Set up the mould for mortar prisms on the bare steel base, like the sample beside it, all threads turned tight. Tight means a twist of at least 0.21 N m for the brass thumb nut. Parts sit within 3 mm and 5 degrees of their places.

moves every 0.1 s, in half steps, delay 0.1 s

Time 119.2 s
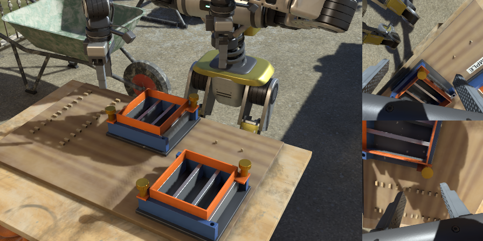C535 R446654513500600499497499400050e425592583 L526644531500600500501500400109e589598496

R504548483500480500497
R503550490
R501540497
R501522502500500500500
hold
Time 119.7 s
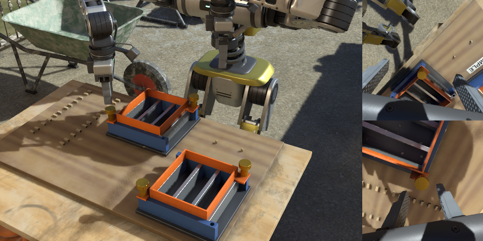C535 R447665510500600500509500400047e426597578 L526644531500600500501500400109e589598496

hold
hold
R500516500
R500532500
R500542500
R499540498
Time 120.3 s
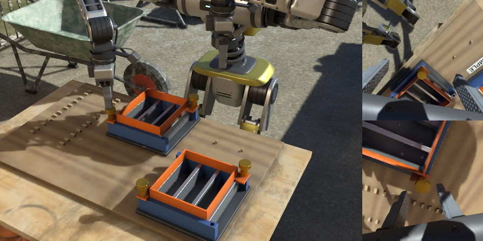C535 R447669510501600500509500400047e425599578 L526644531500600500501500400109e589598496

R500534500
R500524500
R500514500
R500504500
hold
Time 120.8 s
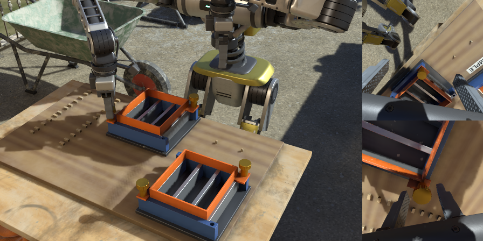C535 R447677510501600500509500400047e425603576 L526644531500600500501500400109e589598496

R500498500500500500460
R500500500500500500460
R500500500500500500465
hold
R499500498498502501500
R499500498500516500500e504490500
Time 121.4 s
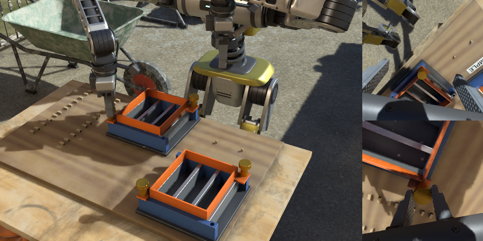C535 R447677510500600500509500400029e425603576 L526644531500600500501500400109e589598496

R499500498500532500500
R501500497500542500500
R502500499500542500500
R501500497498528501500
hold
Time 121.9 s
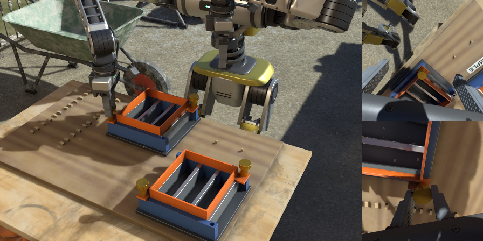C535 R447677510500600500485500401029e426601576 L526644531500600500501500400109e589598496

R499500498499504498500
hold
hold
R499500498500516500500
R499500498500530500500
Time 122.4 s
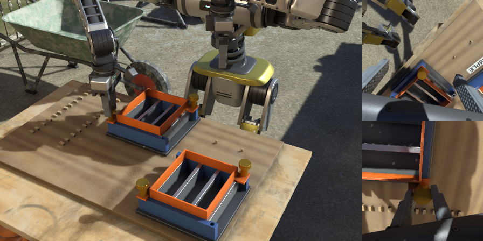C535 R447677510501600500480500402029e426601576 L526644531500600500501500400109e589598496

R499500498500524500500
hold
hold
R501500497498504501519
hold
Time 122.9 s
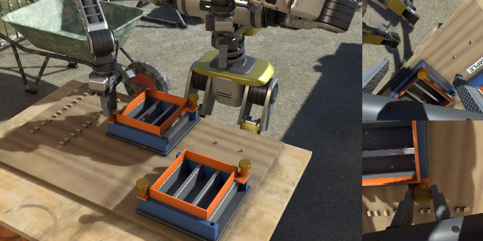C535 R447677510501600500467500406029e426600576 L526644531500600500501500400109e589598496

R500500500
hold
R500498500
R500482500
R501462502500500500504
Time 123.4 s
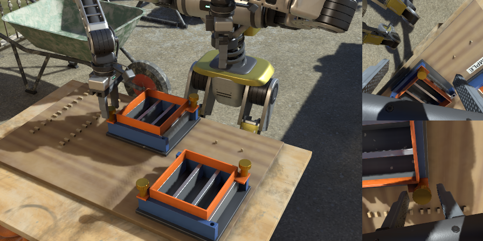C535 R447676510501600499465499406048e426600576 L526644531500600500501500400109e589598496

R498438507
R494418513502500499521
R488412530
R481418547500500500526
R475430560
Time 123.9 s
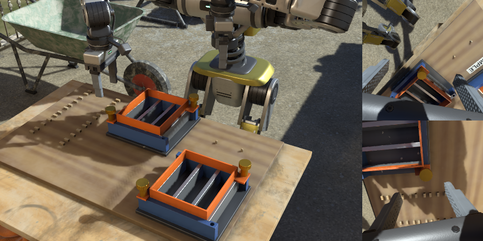C535 R445657515501600500465500406087e425593582 L526644531500600500501500400109e589598496

R475442565500500500512
R479456553
R485470535
R494486517
hold
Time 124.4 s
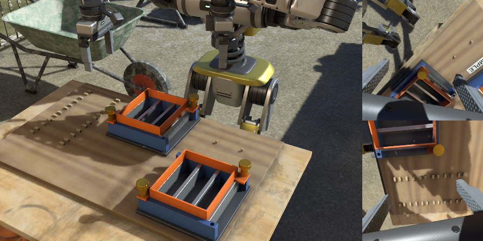C535 R440644528501600499465499406110e421589598 L526644531500600500501500400109e589598496

hold
hold
hold
hold
hold
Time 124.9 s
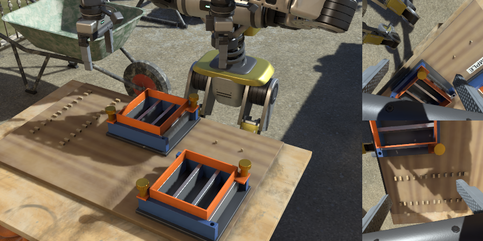C535 R440644528501600499465499406110e421589599 L526644531500600500501500400109e589598496

hold
hold
hold
hold
hold
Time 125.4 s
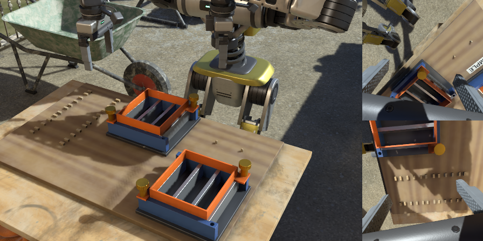C535 R440644528501600499465499406110e421589598 L526644531500600500501500400109e589598496

done
